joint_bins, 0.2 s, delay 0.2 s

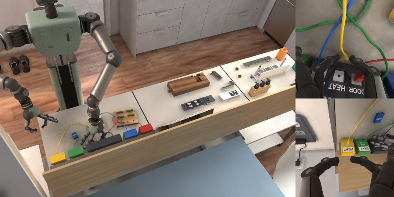R joints 101 62 -111 121 -49 -26 42, 590 -241 191, 58 16 -80, -18 98 6, 25, tips 0 -22 129, 23 102 129, 0 20 131, -23 102 130. L joints 86 11 -116 66 -52 -8 66, 683 70 27, 31 -3 -95, -14 99 -8, 23, tips 0 21 145, 23 -102 129, 0 -19 147, -23 -101 131. Torso joints 846. Base. Camera 1572 -81 1558, -56 30 -77, 39 92 7

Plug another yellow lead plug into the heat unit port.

128 128 128 128 128 128 128 50 128 128 128 128 128 128 128 128 128 128 128 128 128 128 128 128 128 128 128 42 128 127 128 128 128 128 128 130 128 128 128 128 128 128 128 128
